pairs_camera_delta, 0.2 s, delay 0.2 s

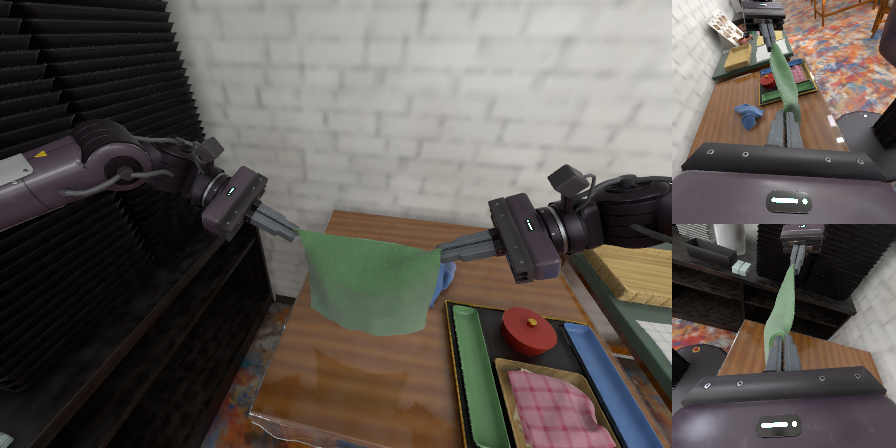R 166 43 401, -87 27 42, 3 -81 59, 2. L -76 13 439, 86 49 12, -36 77 -52, 2. Base. Head 12 36. Camera 1286, 0 -81 -59

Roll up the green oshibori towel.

R: position x=+1 y=+1 z=+0 rotation rx=-14.7 ry=+4.5 rz=+7.3 grip=+1 | L: position x=+0 y=+2 z=+1 rotation rx=-14.7 ry=-8.7 rz=-2.3 grip=+1 | base forward=+0 left=+0 turn_left=+0.0
